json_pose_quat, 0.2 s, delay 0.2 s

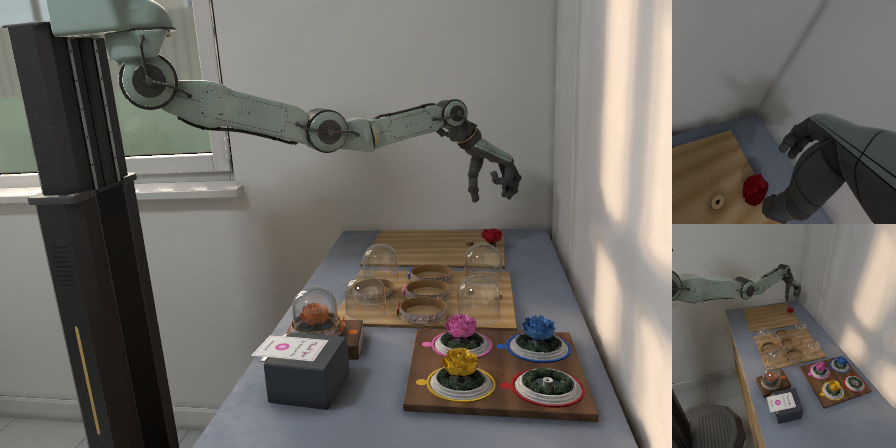R 804 441 163, 0 0 -100, 91 41 0, 72, tips 20 10 149, 31 101 150, 8 102 150, -13 48 79. Base. Camera 750 -1186 550, -22 94 -27, 97 21 -8
{"arm": {"position": [0.804, 0.441, 0.163], "rotation": [0.001, -0.544, -0.839, 0.001], "gripper": 0.072, "thumb": [0.020, 0.010, 0.149], "index": [0.031, 0.101, 0.150], "middle": [0.008, 0.102, 0.150], "ring": [-0.013, 0.048, 0.079]}, "base": [0.000, 0.000, 0.000]}

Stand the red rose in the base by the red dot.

{"arm": {"position": [0.804, 0.440, 0.123], "middle": [0.008, 0.101, 0.150]}, "base": [0.000, 0.000, 0.001]}
